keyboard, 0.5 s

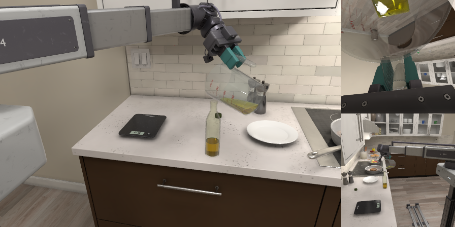R 184 163 712, 45 65 -61, 81 0 59, 22. Base. Camera 529, -2 41 91, 100 4 0

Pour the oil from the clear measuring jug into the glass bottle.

> a3 r4 w3 k2 l1 x22
